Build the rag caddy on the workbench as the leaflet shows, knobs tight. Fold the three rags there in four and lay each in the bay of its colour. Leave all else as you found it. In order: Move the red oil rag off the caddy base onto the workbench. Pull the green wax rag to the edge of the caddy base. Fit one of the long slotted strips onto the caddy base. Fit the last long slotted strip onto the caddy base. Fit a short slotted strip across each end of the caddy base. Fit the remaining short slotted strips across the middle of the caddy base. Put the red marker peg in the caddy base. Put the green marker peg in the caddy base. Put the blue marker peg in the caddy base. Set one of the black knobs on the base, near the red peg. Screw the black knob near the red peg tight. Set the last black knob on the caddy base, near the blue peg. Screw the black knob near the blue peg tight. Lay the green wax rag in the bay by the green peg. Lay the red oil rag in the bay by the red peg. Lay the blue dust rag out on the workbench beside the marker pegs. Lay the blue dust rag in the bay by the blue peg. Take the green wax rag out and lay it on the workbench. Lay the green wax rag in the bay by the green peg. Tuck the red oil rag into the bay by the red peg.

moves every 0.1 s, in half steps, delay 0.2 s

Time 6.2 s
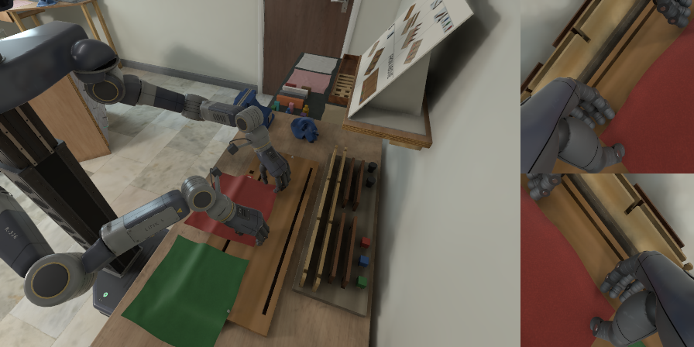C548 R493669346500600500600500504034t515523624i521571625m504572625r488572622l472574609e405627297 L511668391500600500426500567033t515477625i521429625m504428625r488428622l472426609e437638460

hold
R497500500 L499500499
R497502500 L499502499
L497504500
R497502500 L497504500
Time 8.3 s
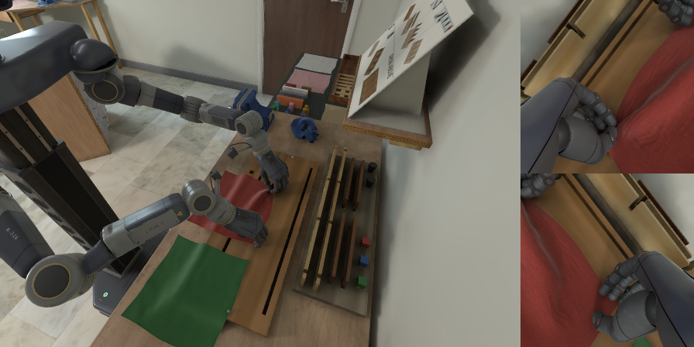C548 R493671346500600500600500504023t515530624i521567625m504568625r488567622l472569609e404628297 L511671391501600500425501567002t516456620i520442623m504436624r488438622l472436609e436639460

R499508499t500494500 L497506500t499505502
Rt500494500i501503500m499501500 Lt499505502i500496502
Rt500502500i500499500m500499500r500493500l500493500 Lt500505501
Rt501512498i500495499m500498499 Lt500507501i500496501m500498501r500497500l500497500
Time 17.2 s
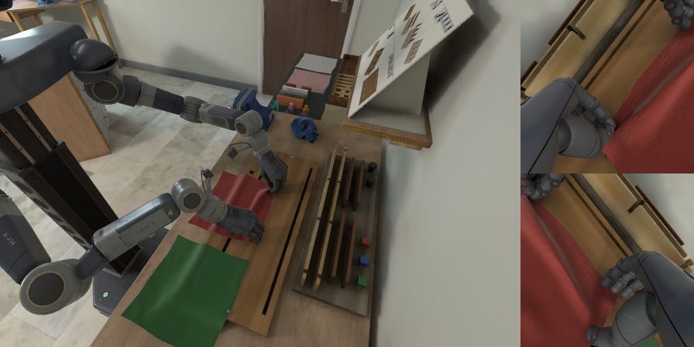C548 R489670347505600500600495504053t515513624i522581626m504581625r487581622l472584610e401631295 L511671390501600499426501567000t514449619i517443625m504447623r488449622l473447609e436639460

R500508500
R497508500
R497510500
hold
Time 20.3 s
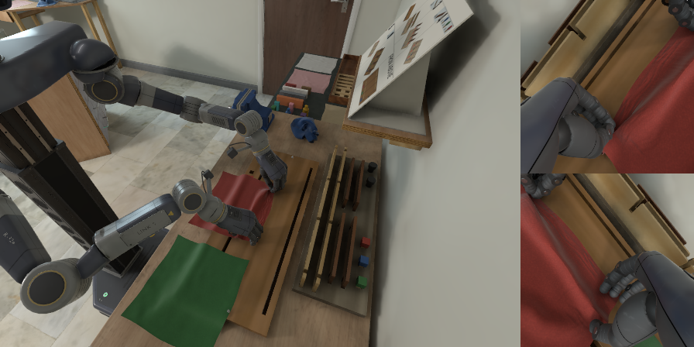C548 R490671347504600501600496504037t515520624i521570625m504573625r487570622l472573609e401632295 L511671390501600499425501567000t514449619i517443625m504447623r488449622l473447609e436639460

Rt501510498i500494499m500495499r500496500l500496500
R499506499t500502500i500498500m500497500r500496500l500496500
Rt499496502i500500501m500498501r500496500l500496500
R496508499t499494502r500497500l500497500
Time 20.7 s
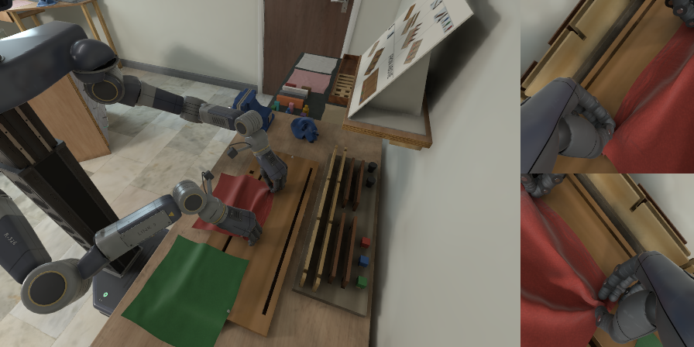C548 R490671347505600500600495504010t516537621i521559623m504566624r487564622l473566609e401632295 L511671390501600499426501567000t514449619i517443625m504447623r488449622l473447609e436639460

Rt499493502i500501501m500499501r500497500l500497500
R496510499t499493502i500501501
Ri500502501m500500501
Rt499492503i500504501m500502501r500504500l500504500
Rt499491503i500507501m500504501r500508500l500508500
Ri500507501r500508500l500508500
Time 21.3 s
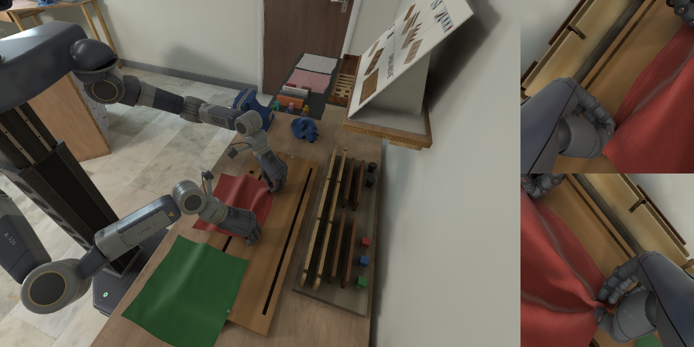C548 R490671347505600501600495504012t516535622i521560625m504563624r487560622l473562609e401632295 L511671390501600499426501567000t514449619i517443625m504447623r488449622l473447609e436639460

Rt499489503i500506501m500504501l500505500
Rt499488503
Rt499489503i500499500m500500501r500499500l500499500
R494512498t499489503
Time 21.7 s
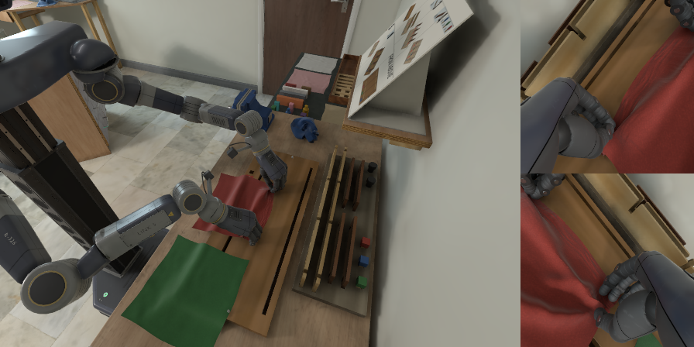C548 R490671347505600501600495504020t515533623i521568626m504567625r487567622l473569609e401632295 L511671390501600499426501567000t514449619i517443625m504447623r488449622l473447609e436639460

R494512498t500497501i500497499m500499500r500494500l500494500
R494512498t501507498i500494498m500497498l500494500
R496510499t501514496i500491498m500495498r500496500
Rt501515495i500492498
R499508499i500494498m500497499r500499500
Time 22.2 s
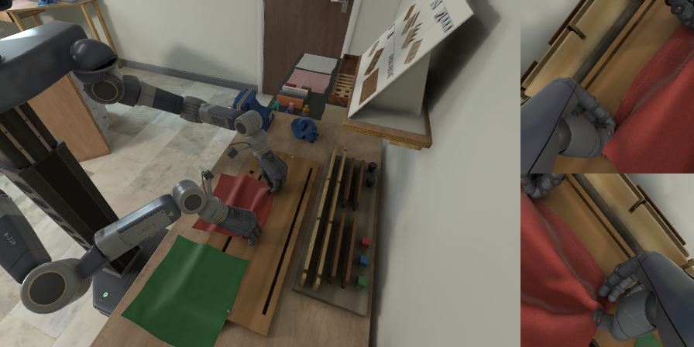C548 R490671347505600501600495504012t516536622i521562624m504565624r487562622l472563609e401632295 L511671390501600499426501567000t514449619i517443625m504447623r488449622l473447609e436639460

Rt501507498i500495499m500497500r500498500l500498500
R496508499 Li503520491
Rr500498500
Rt500505498m500498500r500498500l500498500
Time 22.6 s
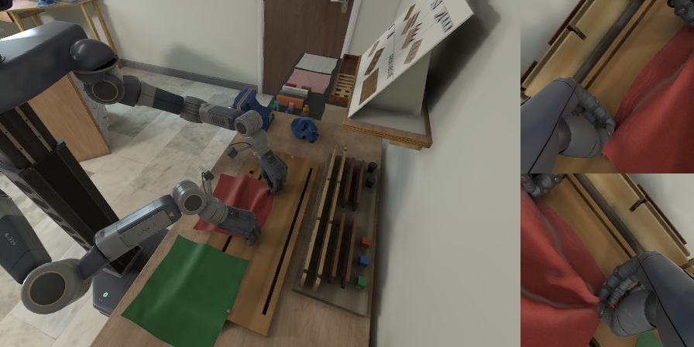C548 R490671347505600500600495504000t516544621i521558624m504561623r487560622l472561609e401632295 L511671390501600499426501567000t514449619i517443625m504447623r488449622l473447609e436639460

Rt500502499i500497499r500498500
R496510499t500507498i499494499m500497500
Rt501508497
Rt501509496i500494498l500499500
Rt501510496i500492497m500496499r500498500l500498500
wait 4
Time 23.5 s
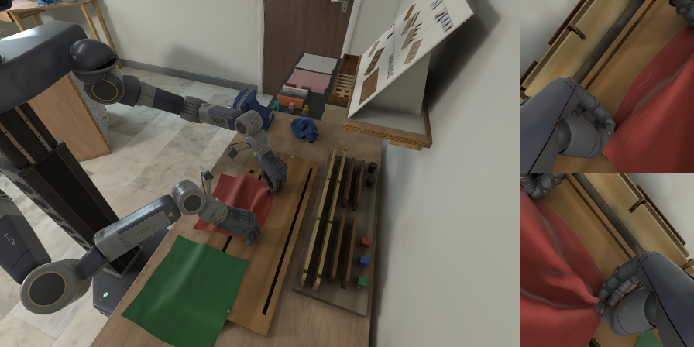C548 R490671347506600501600494504000t516544621i521557624m504559624r487555622l472557609e401632295 L511671390501600499426501567000t514449619i517443625m504447623r488449622l473447609e436639460

Rt501510496
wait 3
R496500499 L497492500
R496488499499502504500 L496482502501500501500
R494474500 L495468503
R493462502499500501500t501511496 L489460503m501506497
R487460502499500501500 L482460505t501509505i504503500m500500502r500503500l500503500
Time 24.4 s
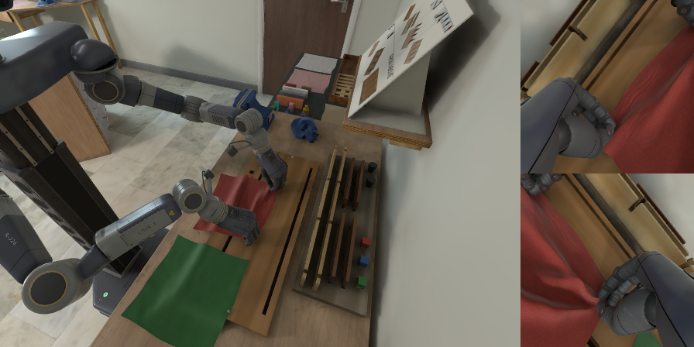C548 R490669347504600500600496503000t516544621i521558624m504558624r487555622l472557609e401631295 L510668391500600500425500567000t514449619i517443625m504447623r488449622l473447609e437638461

R487476502m500497499 L486476504t501507505i504505500m500502502r500504500l500504500
R494492500i499491497r500499500l500499500 L494492500501500501500t501507504i503506500m500503501r500499500l500499500
Lt501500500i500506498m500502499l500498500
Lt502485494i499511496m500505498
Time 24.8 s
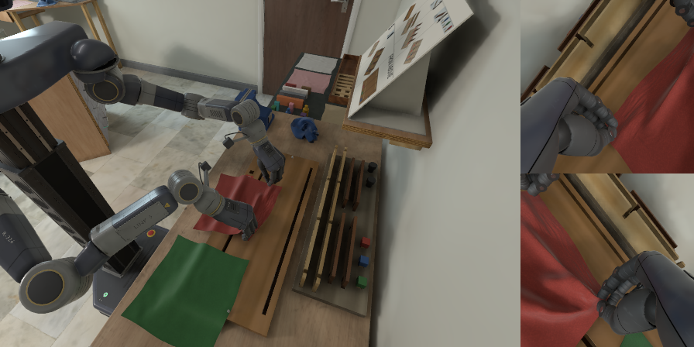C548 R488664347503600499600497503000t516545622i521558625m504557624r487555622l472557609e402629295 L508662392500600500425500567000t515456624i521445626m504448626r488452622l473449609e437636462

Rt501511495i500490497 Lt501493498i500506498m500502499
Lt500498500i500504499m500501500
Lt501500500i500503499m500499500r500499500l500499500
Rm501497499r500499500l500499500 Lt500502500i500502499l500498500
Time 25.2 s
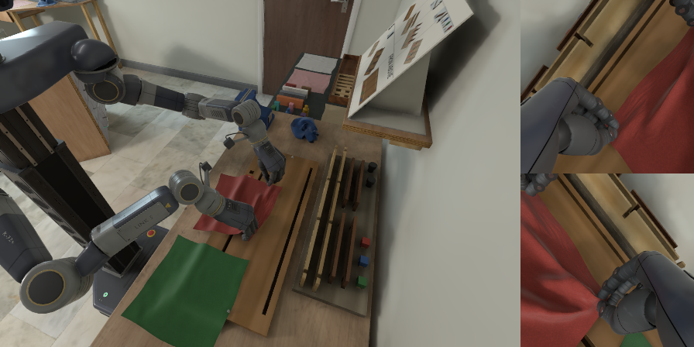C548 R488664347503600499600497503000t516545622i521558625m504557624r487554622l472556609e402629295 L508662392500600500426500567000t515455624i521446626m504449625r488449622l472447609e438636462

L499500499t500509500i500495500m500494500r500493500l500495500
Rt501512495 L500500497499500499500t500506500i500499500m500498500r500497500l500498500
Lt500509500i500494499m500492500r500492500l500492500
L499500499499500499500t500502500i500500499m500498500r500498500l500497500
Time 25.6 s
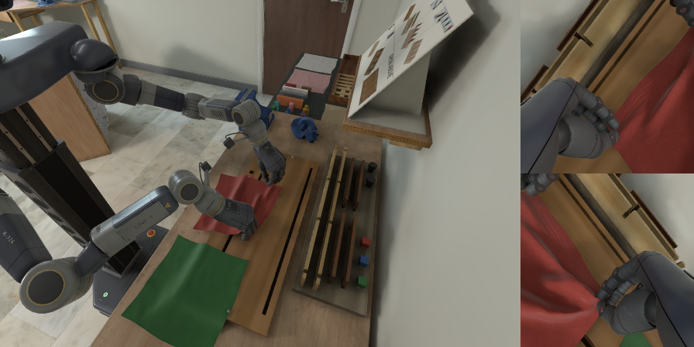C548 R488664347503600499600497503000t516544622i521558625m504557624r487553622l472555609e402629295 L508662392500600500426500567001t515460624i521444626m504445625r488445622l472444609e438636461

L499502499t500507500i500493500m500492500r500492500l500493500
L499502499500500497500t500502500i500498500m500498500r500498500l500497500
Lt500507500i500493500m500493500r500493500l500492500
L499500499499500499500t500502500i500498500m500499500r500499500l500498500
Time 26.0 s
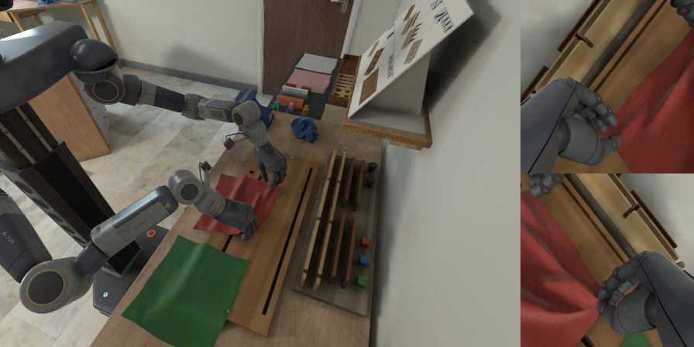C548 R488664347503600499600497503000t516545622i521558625m504557624r487553622l472555609e402629295 L509663391501600499426501567014t515467624i521439625m504438625r488438622l472437609e437637461

L499500499t500507500i500493500m500493500r500493500l500493500
L499500499499500499500t500502500i500498500m500498500r500498500l500499500
L499500499t500507500i500493500m500493500r500493500l500493500
L499500499t500502500i500499500m500499500r500499500l500498500
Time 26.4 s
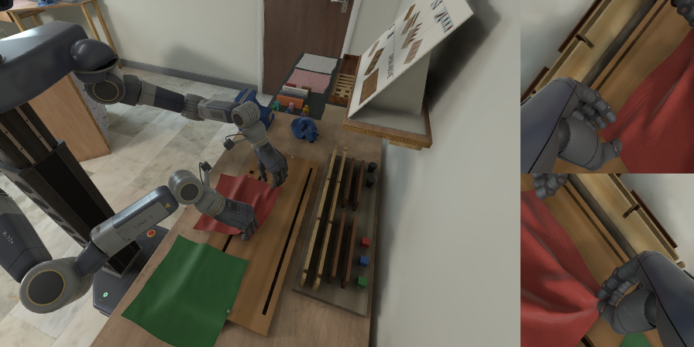C548 R488664347503600499600497503000t516545622i521558625m504557624r487553622l472555609e402629295 L509663391502600498426503567025t515473624i521433625m504433625r488432622l472431610e437638461

L500502497499500499500t500507500i500494500m500493500r500494500l500493500
Lt500502500i500499500m500498500r500499500l500499500
L499500499500500497500t500507500i500493500m500493500r500493500l500494500
L499502499t500502500i500498500m500499500r500498500l500499500
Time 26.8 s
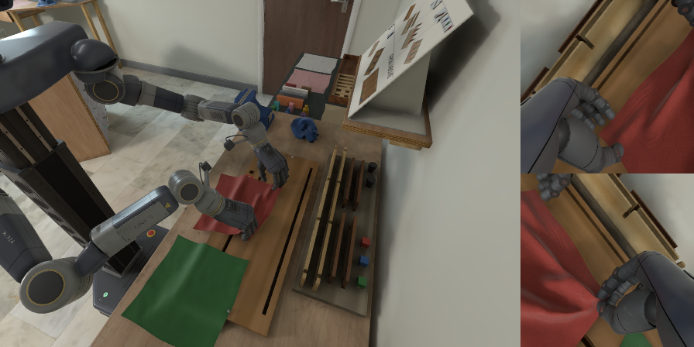C548 R488664347503600499600497503000t516545622i521558625m504557624r487553622l472555609e402629295 L509664391502600497426504567035t515478624i521428625m504427625r488428622l472425610e436638461

L497504497499500499500t501507500i499493500m500494500r500493500l500493499
L497504497t501502500i499499500m500499500r500499500l500498499
L499508499t500506500i500495500m500494500r500495500l500494500
L499516499r500496500
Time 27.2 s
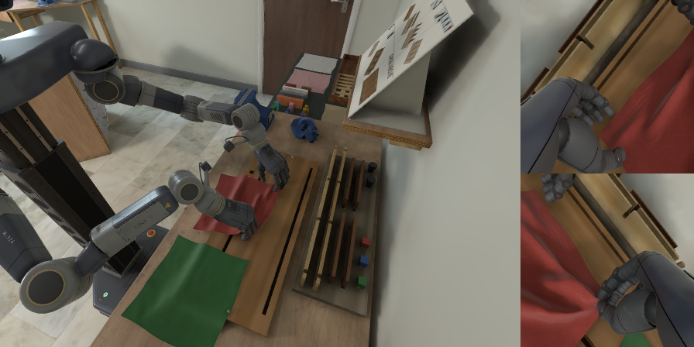C548 R488664347503600499600497503000t516545622i521558625m504557624r487553622l472555609e402629295 L510665390503600497426505567046t515484624i521422625m504423625r488422622l472420609e436639461

L499518499
L499514499l501500500
L499508499
hold
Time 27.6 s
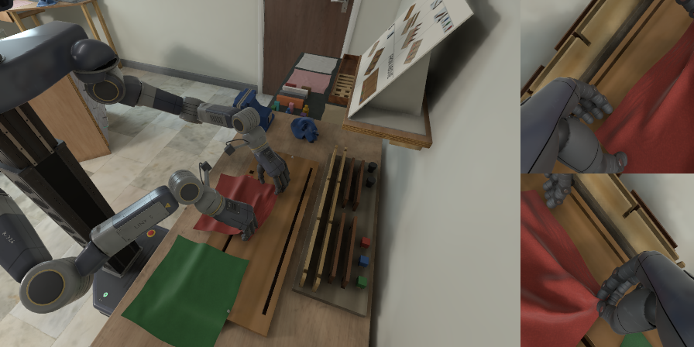C548 R488664347503600499600497503000t516545622i521558625m504557624r487553622l472555609e402629295 L510669390503600497426505567053t515488624i521419625m504418625r488418622l472416609e435641461

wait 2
L497500500
L499504499
L499508499
L499508499
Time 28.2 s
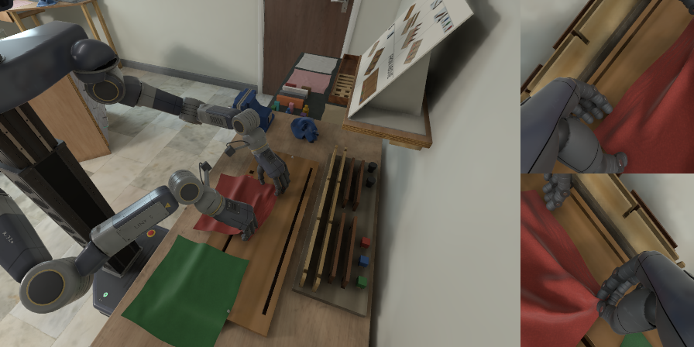C548 R488664347503600499600497503000t516545622i521558625m504557624r487553622l472555609e402629295 L510669390503600497426505567054t515488624i521419625m504418625r488418622l473416609e434641461

L497508500
L497510500
hold
Lt501500501
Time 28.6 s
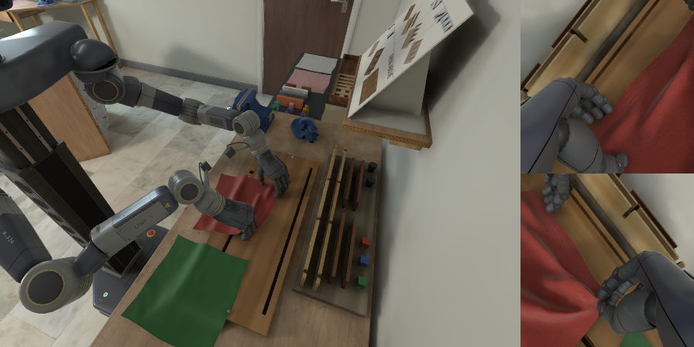C548 R488664347503600499600497503000t516545622i521558625m504557624r487553622l472555609e402629295 L510670390504600497426505567054t514488624i521419625m504418625r488418622l473416609e434642460

L500508500499500499500
hold
L497508500
L496508502t501498500i500501500m500502500r500502500l500501500
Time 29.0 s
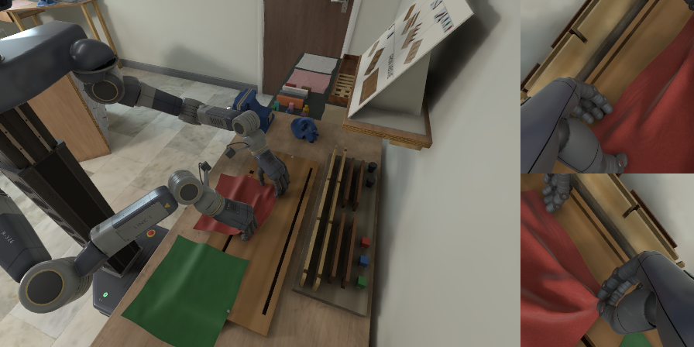C548 R488664347503600499600497503000t516545622i521558625m504557624r487553622l472555609e402629295 L510670390504600497426505567055t514489624i521419625m504418625r488418622l473416609e434641460

Lt501497500i500502500m500501500r500506500l500506500
Lt501499500i500501500r500503500l500503500
Lt501495500i500502500m500502500r500505500l500505500
Lt501499500i500501500m500501500r500500499l500499500
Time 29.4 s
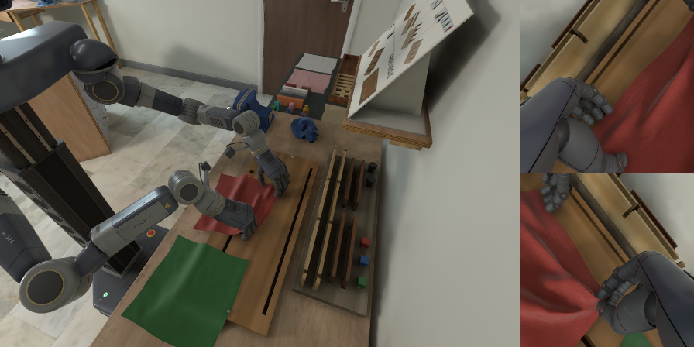C548 R488664347503600499600497503000t516545622i521558625m504557624r487553622l472555609e402629295 L510670390504600497426505567052t514488624i521421625m504419625r488422622l473420609e434642460

Lt501497500i500501500r500503500l500503500
Lt501490499i500505499m500502499
Lt500499500i500501500m500501500r500499500l500499500
Lt501492500i500503500m500503500r500502500l500502500
Lt500497500i500500501m500503500r500499500l500499500
Lt501493500i500503500m500501500r500503500l500504500
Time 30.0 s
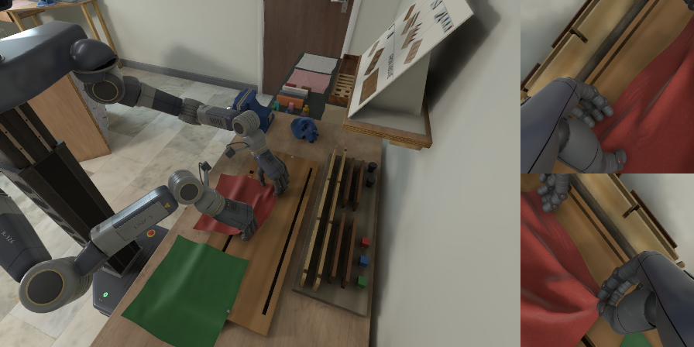C548 R488664347503600499600497503000t516545622i521558625m504557624r487553622l472555609e402629295 L510670390504600497426505567047t515485624i521424625m504422625r488424622l473422610e434642460

Lt501500500i499500500m500501500r500501500l500499500
L499508499t501499500i500502500m500501500l500500499
Lt501497500r500504500l500504500
Lt501499500r500501500l500501500
Lt501495500i500502500m500501500r500504500l500504500
Lt501499500r500499500l500499500
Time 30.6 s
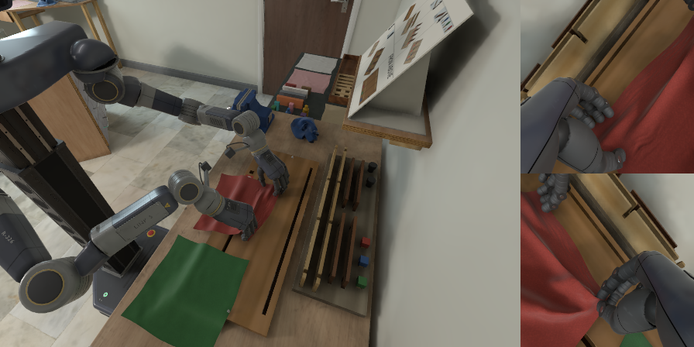C548 R488664347503600499600497503000t516545622i521558625m504557624r487553622l472555609e402629295 L510670390504600497426505567042t514483624i521427626m504425625r488429622l472426609e434642460

Lt501498500r500502500l500503500
Lt501491499i500504499m500502500r500502500l500503500
Lt501495500i500501500m500503500r500499500l500499500
Lt501494500i500503500m500501500r500502500l500502500
Lt500501501i500498500r500501500l500499500
Lt501498500i500501500m500501500r500503500l500503500
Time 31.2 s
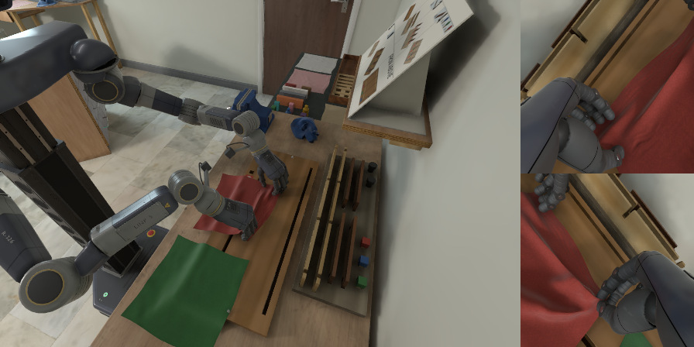C548 R488664347503600499600497503000t516545622i521558625m504557624r487553622l472555609e402629295 L510671390504600497426505567035t515479624i521430625m504428625r488430622l472428609e434642460

L499510499t501500500i500500501m500501500r499500500l501500500
Lt501497500i500501500r500502500l500503500
Lt501489499i500505499m500502500
L499508501t501497501i500500499r500498500l500498500
Lt501496500i500504500r500503500l500503500
L497510500t500501501i500499501r500499500l500499500
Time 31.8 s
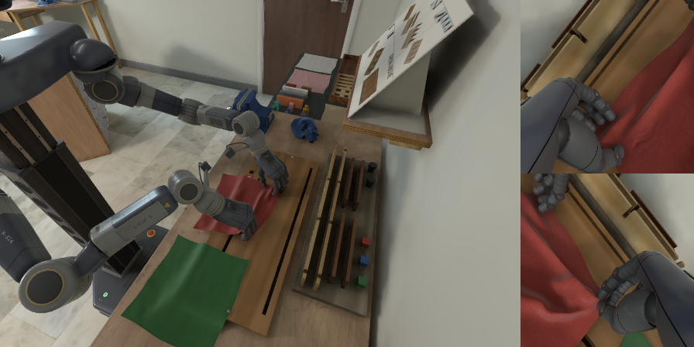C548 R488664347503600499600497503000t516545622i521558625m504557624r487553622l472555609e402629295 L510671390504600497426505567028t514474624i521433625m504429625r488433622l472432609e434642460

L497510500t500497500i500501500m500501500r500503500l500503500
Lt501489498i500504499m500504500r500503500l500503500
Lt502484496i500508498m500505499
L500508500m500504499r500502500l500502500
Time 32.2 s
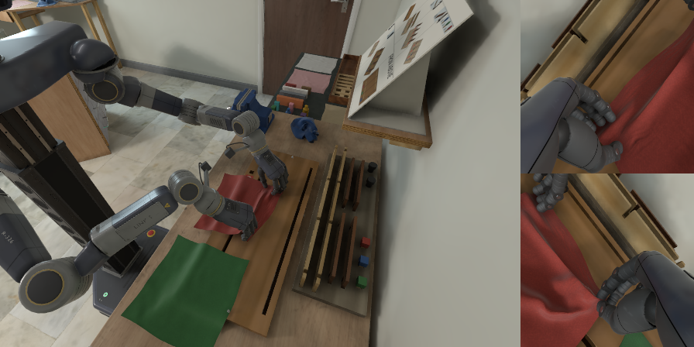C548 R488664347503600499600497503000t516545622i521558625m504557624r487553622l472555609e402629295 L510671390504600496426505567025t514473624i521434625m504431625r487434622l472432609e434642460

Lt501491498i500505499m500504499r500503500l500503500
Lt500498500
L496506502t500502501i500501500r500503500l500503500
L496508502t499505502i500499501m500500501r500503500
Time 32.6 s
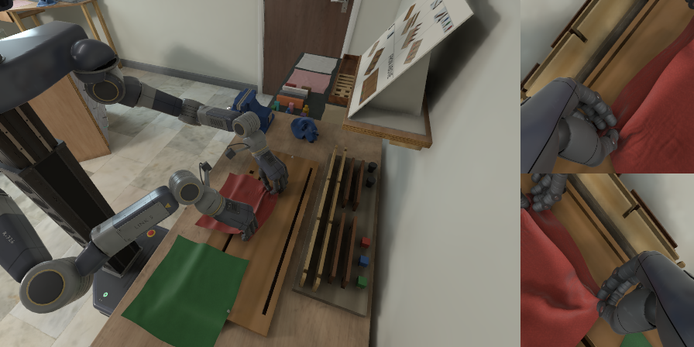C548 R488664347503600499600497503000t516545622i521558625m504557624r487553622l472555609e402629295 L511671390504600496426506567004t516458620i521441624m504436624r487438622l472436609e434642460

Lt499506502i500498501l500502500
Lt499506502
L497510500i500498501r500501500l501502500
Lt500506502
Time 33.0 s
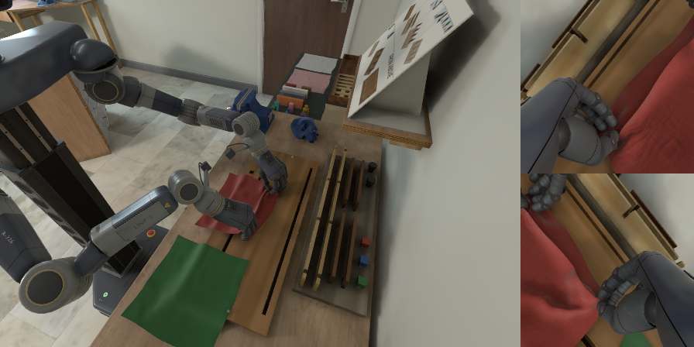C548 R488664347503600499600497503000t516545622i521558625m504557624r487553622l472555609e402629295 L510671390505600496426506567006t516461622i521442624m504438624r487442622l472440609e433642460

L496512502i500497501r500499500l500499500
Lt499507502m500500501r500496500l500496500
L496510502t500504502i500498501m500499501r500500499l500499500
Lt500499500i500501500m500501500r500501500l500501500
Lt501493498i500505499m500502499r500502500
Lt501493498r500502500l500502500
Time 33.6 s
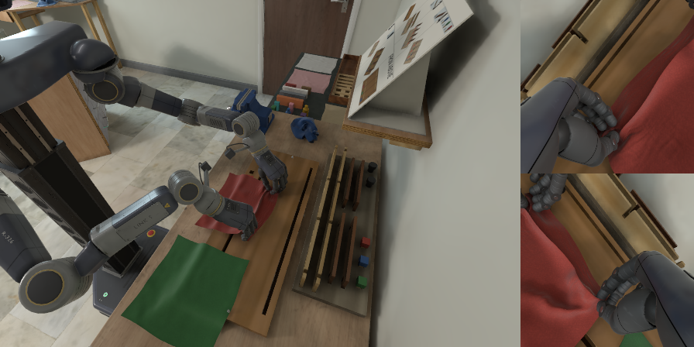C548 R488664347503600499600497503000t516545622i521558625m504557624r487553622l472555609e402629295 L510671390505600496426506567006t516461622i521441624m504438625r487441621l472439609e433642460

Lt501490496i500506498m500503499
Lt501491497i500506498m500503500
Lr500501500l500501500
L496510502m500502500
